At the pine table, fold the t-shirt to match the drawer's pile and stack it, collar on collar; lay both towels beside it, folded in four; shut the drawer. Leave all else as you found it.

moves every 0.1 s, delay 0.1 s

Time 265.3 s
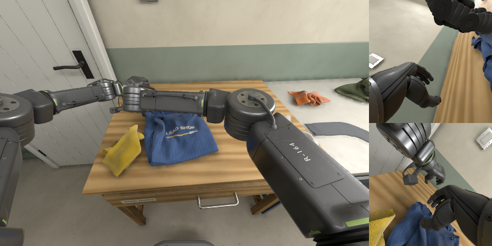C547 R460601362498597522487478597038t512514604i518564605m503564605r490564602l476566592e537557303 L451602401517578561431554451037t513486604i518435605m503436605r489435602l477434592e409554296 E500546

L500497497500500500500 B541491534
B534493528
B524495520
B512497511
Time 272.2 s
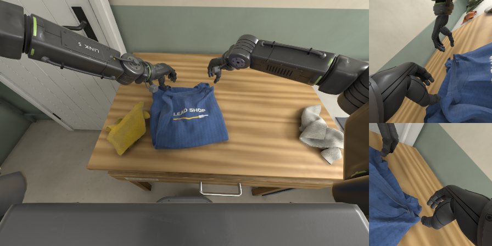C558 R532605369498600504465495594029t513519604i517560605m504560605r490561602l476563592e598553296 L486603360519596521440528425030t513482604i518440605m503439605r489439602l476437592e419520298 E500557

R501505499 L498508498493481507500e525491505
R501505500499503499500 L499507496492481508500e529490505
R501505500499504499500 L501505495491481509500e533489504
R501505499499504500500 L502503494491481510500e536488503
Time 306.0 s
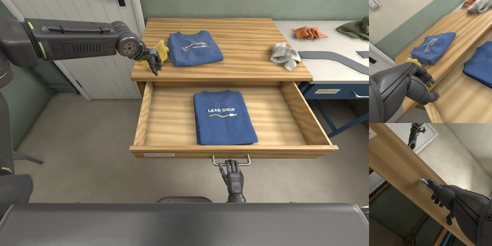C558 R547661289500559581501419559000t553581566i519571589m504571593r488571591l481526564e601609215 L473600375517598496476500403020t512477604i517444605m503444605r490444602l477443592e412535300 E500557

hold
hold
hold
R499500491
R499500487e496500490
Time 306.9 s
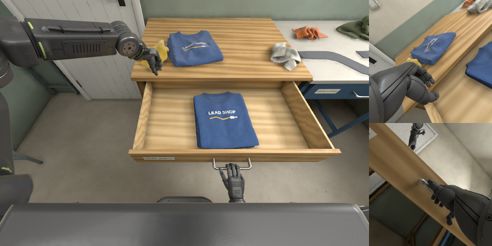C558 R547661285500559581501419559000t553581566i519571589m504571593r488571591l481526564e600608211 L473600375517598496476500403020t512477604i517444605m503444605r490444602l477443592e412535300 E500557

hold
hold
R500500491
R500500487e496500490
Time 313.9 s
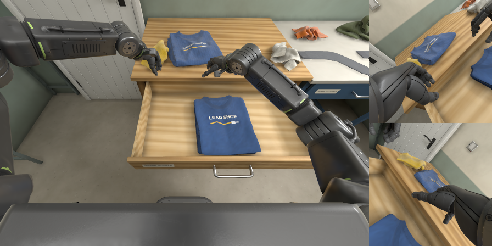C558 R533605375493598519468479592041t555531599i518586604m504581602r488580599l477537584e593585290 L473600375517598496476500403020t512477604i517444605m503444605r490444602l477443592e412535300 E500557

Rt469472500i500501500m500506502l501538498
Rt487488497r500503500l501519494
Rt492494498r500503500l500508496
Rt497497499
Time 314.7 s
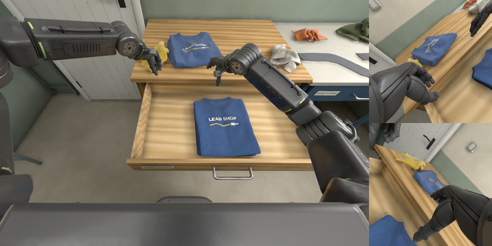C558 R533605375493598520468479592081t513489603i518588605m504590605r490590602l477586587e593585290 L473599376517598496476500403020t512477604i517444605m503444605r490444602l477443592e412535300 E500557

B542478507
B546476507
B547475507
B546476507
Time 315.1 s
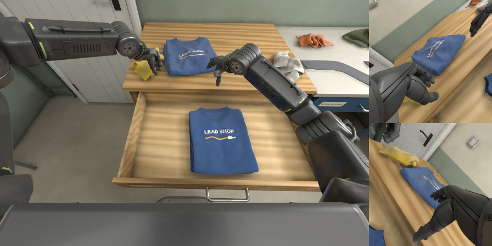C558 R533606375493598519468479592081t513489603i518588605m504590605r490590602l476586587e591585287 L473600375517598496476500403020t512477604i517444605m503444605r490444602l477443592e411535297 E500557

Rl500502499 B541479507
B533483505
B524488504
B513493502
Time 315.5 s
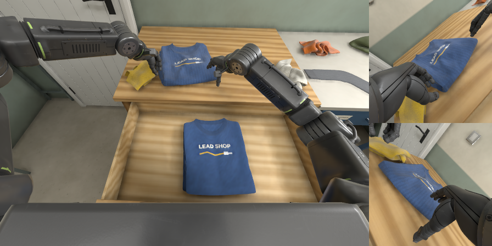C558 R533606374493598519468479592081t513489603i518588605m504590605r490590602l476587586e592585287 L473600374517599495476500403020t512477604i517444605m503444605r490444602l477443592e410535297 E500557

hold
hold
hold
hold
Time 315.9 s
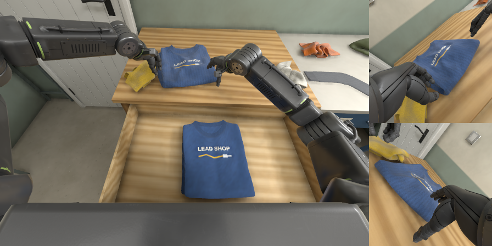C558 R533605374493598520468479592081t513489603i518588605m504590605r490590602l476588586e593585290 L473599375517598496476500403020t512477604i517444605m503444605r490444602l477443592e411535300 E500557

hold
hold
R500499499
hold
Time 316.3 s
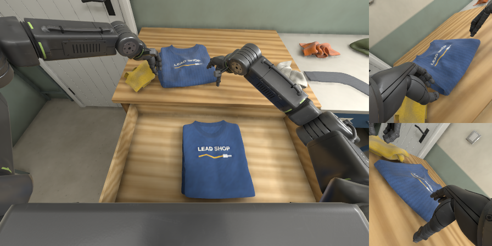C558 R533605375493598519468479592081t513489603i518588605m504590605r490590602l476588586e593585290 L473600375517598496476500403020t512477604i517444605m503444605r490444602l477443592e412535299 E500557

hold
hold
hold
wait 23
R500502503t499510502i500495501m500495500r500495500l500497502 L504504499503499501500t500505500i500495500m500495499r500494500l500494500
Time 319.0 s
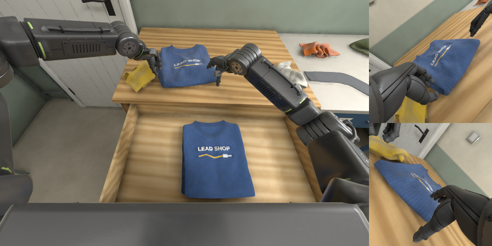C558 R533605375493598519468479592081t513489603i518588605m504590605r490590602l476588586e593585290 L473600375517598496476500403020t512477604i517444605m503444605r490444602l477443592e412535300 E500557

R501504507t499516502i500489501m500489500r500489500l500492504 L508509500505497503500t500508500i500492500m500492499r500492500l500492500
R501506511500499500500t500516501i500489500m500488500r500488500l500491504 L512513501507496504500m500493500
R501507512t500511500m500488500r500488500l501491504 L513514502508496505500
R500508513t500509500i500493499m500488500r500488500l501492502 L513514502509496505500
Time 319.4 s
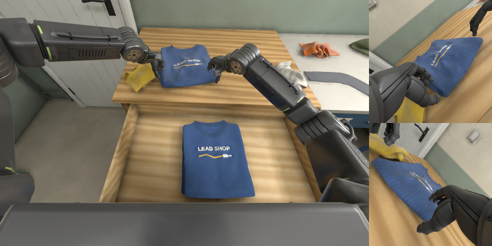C558 R533607378493598519467479592060t513505605i518576606m504579605r490579602l476580590e592585291 L475603376514599502479504402034t512484604i517437605m503437605r490437602l477436592e414535301 E500557

R500508512500499500500t500506500i500489500m500488500r500488500l500491502 L513514502509495505500
R500507512t500507500i500489500m500493500r500493500 L512514502509495504500
R501507512501499500500i500495500m500495500r500495500l500495500 L513514502508495504500
R501507513i500497500m500497500r500497500l500496500 L513515502508496504500
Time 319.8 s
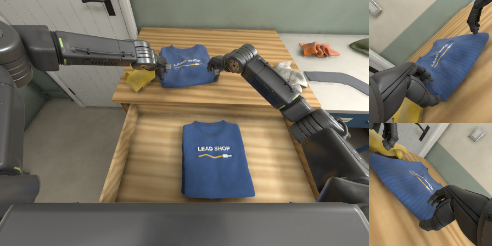C558 R533610382492598519466480592040t513513605i518565605m504566605r490566602l477570592e589585292 L479607377508599512484513402035t512485604i517437605m503437605r490436602l477435592e418537303 E500557

R501508512t500500499i500498500m500499500l500496500 L513515502508496504500
R500512509t500505499i500495499m500498499 L509518502506497503500e514514507
R499517505t500501500i500499500m500499500 L505520501e512513506
R499522503t500506500i500498500m500498500 L501523501
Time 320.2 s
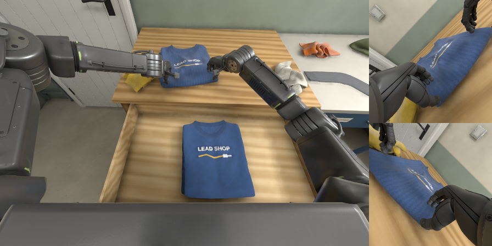C558 R534613386492598519466479592034t513516604i518561605m504564605r490564602l477566592e586585294 L483613378503598520487520403035t512485604i517437605m503437605r490436602l477435592e422541306 E500557

R499523502t500499500i500502500m500500501 L500523501
R499519501 L500520501
R499514500t500497500i500502500 L500514501
R499510500 L500510501
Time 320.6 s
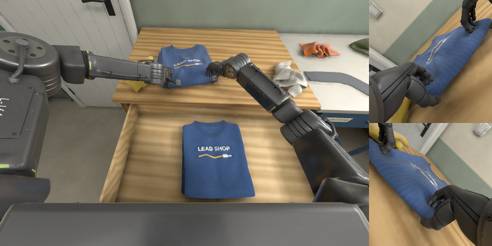C558 R533620387492598520466479592034t513516604i518563605m504563606r490564602l477565592e585588293 L483620379503598520488520403035t512485604i517437605m503437605r490436602l477435592e425546307 E500557

R499508500 L500508500
R500506500 L500506500
Rm499500499
hold
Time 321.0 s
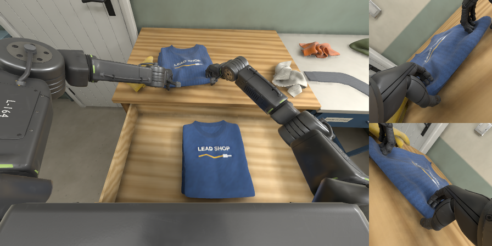C558 R533623388492598520466479592035t513516604i518563605m504563606r490564602l477565592e584589293 L483623380503598520488521403035t512485604i517437605m503437605r490436602l477435592e425549308 E500557

hold
hold
R499502500501499500500t500504500i500496500m500496500r500496500l500497500 L500502500502500500500t500496500i500504500m500504500r500505500l500505500
R499502500502499500500i500495500r500495500 L500502500503500500500t500495500m500505500
R499502501503500501500m500496500r500495500l500497500 L500502501504500500500i500504500m500505500r500505500l500505500
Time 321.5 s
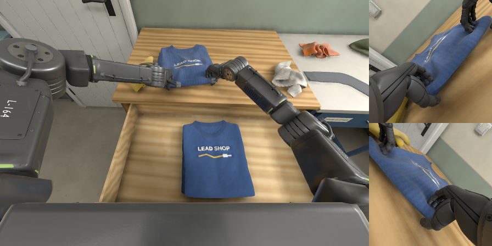C558 R533623388492598520466478591034t513516604i518563605m503563605r490563602l477565592e584589294 L483623380503598521488521403035t512485604i517437605m503438605r490437602l477436592e425549308 E500557

R499502500503500501500t500504500i500495500m500496500r500495500l500496500 L499502501504500500500t500496500i500504500m500505500r500505500l500505500
R500502500504500502500i500495500m500496500r500495500l500496500 L499502501504500500500t500496500i500504500m500505500r500505500l500505500
R500502500504500502500t500503500i500495500m500496500r500495500l500496500 L499502500504500499500i500504500m500505500r500505500l500505500
R500502501504500501500t500503500i500494500m500496500r500495500l500495500 L500502501504500499500t500496500i500504500m500506499r500506500l500505500
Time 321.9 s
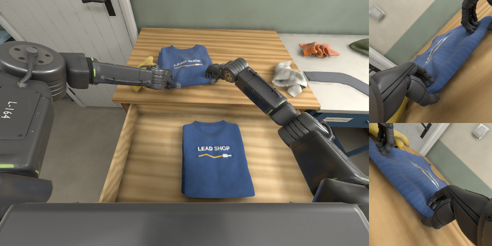C558 R533623388491597524466475590025t513520604i518558606m503558605r490557602l476560592e584590293 L483623381503597525488525404025t512480604i517442605m503443606r490444602l476443592e425550308 E500557

R500502501504500501500t500503500i500494499m500496500r500495500l500494500 L500502501504500499500t500496500i500504500m500506499r500506500l500505500
R500502501504500501500t500504500i500493499m500495500r500494500l501494500 L500502501504500500500t500496500i500504500m500506499r500506500l500505500
R500503500504500502500t500504500i500493499m500495500r500494500l501494500 L500502500504500500500t500496500i500505500m500505500r500506500l501505500
R500503500504500502500t500504500m500495500r500494499l500494500 L500502500504500500500t500496500i500505500m500505500r500506499l501505500
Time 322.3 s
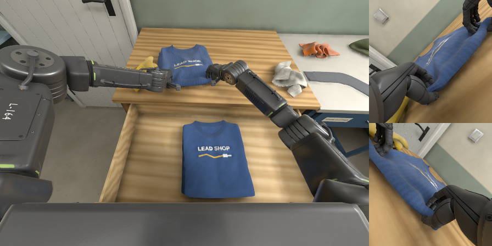C558 R533623389490595528466470589019t513522604i518553605m503554605r490552603l476554592e584591292 L483623381504596529488529405016t512476604i517446605m503448605r490450603l476449592e424552307 E500557

R499503500t500505500i500494500m500495500r500493499l500494500 L500502500504500499500t500496500i500505500m500505500r500506499l500505500
R499503501503500501500t500505500i500494500m500495500r500493499l500494500 L499502501504500499500t500495500i500506500m500506500r500506499l500505500
R499503501504501501500t500506500i500494500m500495500l500494499 L499503501504500499500t500494500i500507499m501507499r500505500l500505500
R499504501504501501500t499502500i500492499m500494500r500493499l500494499 L499503501504500499500t500494500i500508499m501508499r500506500l500505500
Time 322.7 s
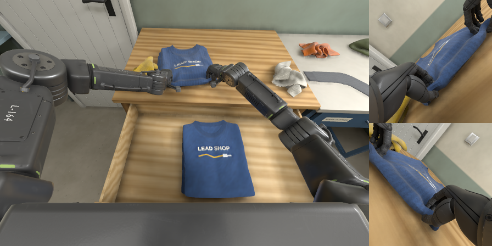C558 R533623389488594532466466588013t513523605i518549606m503549606r489547603l477546592e585592291 L483623382504594534488534407011t513474605i518450606m503451606r489456602l477455592e423554307 E500557

R499504501504500502500t499502499i500492498m500494499r500493499l500495500 L500503501504500500500t500498500i500508499m501503499
R499505502504500502500i499491498m501493499 L500504501504500500500t500498499
Ri499497499m501493499r501495499 L500504501503500500500t500490498i499506498m500505498e501505500
R500506501502500501500t500507499i499498499m500498499 L499504501502500499500t501484496i499508497m500506498e502504501
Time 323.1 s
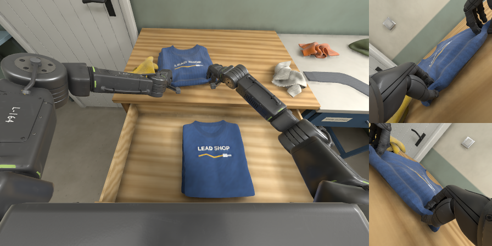C558 R532622390486592536467461586010t513521605i518543606m503544606r488542603l476540592e585593290 L484623382505592538488539409008t513474606i518453607m504454607r489460603l476460592e423556307 E500557

Rt500513498i500496499m500498498 Lt501481494i499508496m500507497
Rt501518496i500494498m500497497 Lt501481494i500509496m500507497
R499505501t500517496i499493498m501496498 L499504501
Rt500516496m501495498
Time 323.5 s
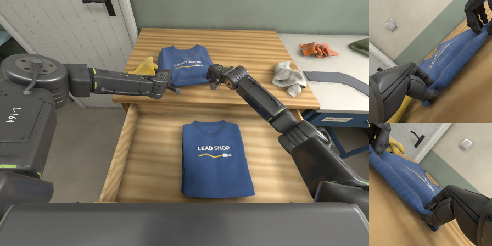C558 R532622390485591538467460585006t514524605i518542606m503543606r489541603l476539592e585594290 L483622383506591540488541409005t513473606i518455606m503456606r489460603l477460592e423556308 E500557

Ri499492497
hold
R500503499 L500503499
R502500495499501500500m500495498 L501500497
R504497492499502499500 L502497494499501501500
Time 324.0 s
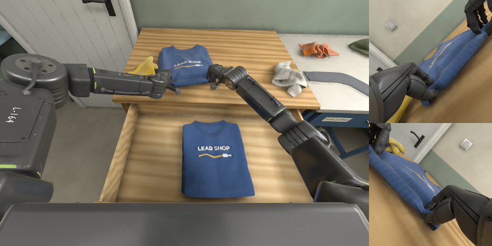C558 R532622390485591538467459585005t515525605i518543606m504543606r489540603l476539592e585594290 L483622383506591540488541409005t513473606i519455606m503456606r489460603l477460592e423556307 E500557

R505494489499503499500t499516496 L503494491499502501500
R505492487i499491497 L504491489499503501500
R505490486498502500500 L504490489498502500500
R505489486498502500500t499516495i498491496m500494498 L504489489498502500500
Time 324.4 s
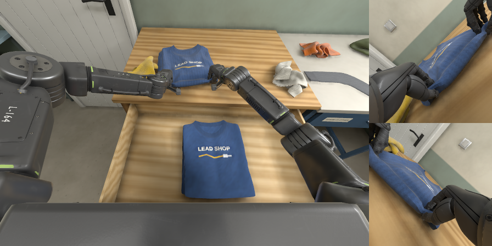C558 R534621387487592538469460586004t514526605i519542606m503543606r489540603l476539592e587595287 L484621380505592539486540409005t513473606i519456606m503456606r489460603l477460592e422554306 E500557

R505489486498502499500m500494498 L504489490498502500500
R505490488499502499500t500517495i498491497 L503490491499502500500
L502493493499502500500
R501496495499501500500
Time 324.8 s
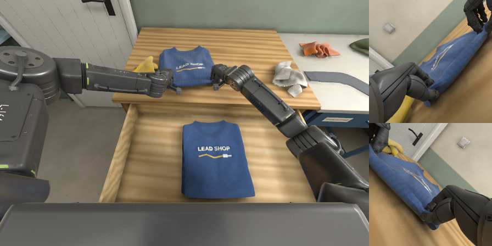C558 R535618383488593536471462588003t514525606i517541605m503541606r489539603l476539592e590595285 L486618377506593537484538409004t513473606i519456606m503456606r489460603l477460592e420551306 E500557

hold
hold
hold
hold
hold
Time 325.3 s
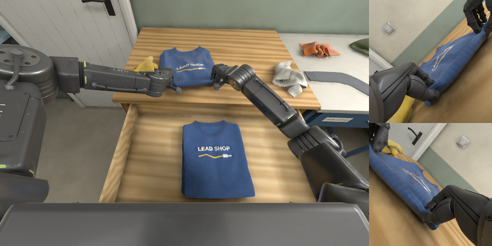C558 R536617382489593535472463588003t514526606i518542605m503541606r489539603l476539592e591595285 L486617376507593537483537409004t513473606i519456606m503456606r489460603l477460592e420550305 E500557

hold
L499499500
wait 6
B498499499
B489497497
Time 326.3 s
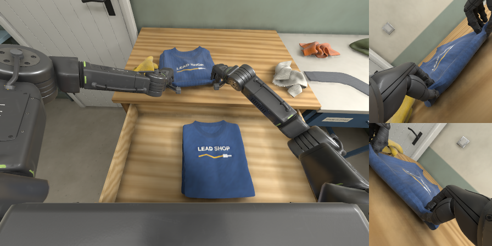C558 R536617382489593535472463588003t514526606i518542605m503541606r489539603l476539592e591595285 L486617376507593537483537409004t513473606i519456606m503456606r489460603l477460592e420550305 E500557

L500499498 B475493493
B461489488
B451485485
B446484484
